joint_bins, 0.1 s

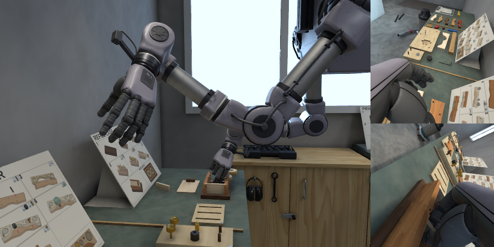R joints -12 12 104 55 -69 -104, 385 -216 36, 44 6 -89, -1 100 6, 2, tips 14 37 124, 21 54 126, 5 54 125, -12 43 55, -28 40 51. L joints 33 5 94 -35 -108 118, 572 420 366, 63 13 -77, 49 -84 25, 96, tips 15 12 123, 26 -105 124, 5 -106 125, -16 -106 122, -40 -102 103. Torso joints 668. Base. Camera 315 1000 439, 16 -98 -13, -99 -16 -2

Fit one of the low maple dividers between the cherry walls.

128 128 128 128 128 128 0 127 122 130 128 132 129 128 131 129 128 128 128 128 128 128 128 128 128 128 128 128 255 128 128 128 128 128 128 128 128 128 128 128 128 128 128 128 128 128 128 128
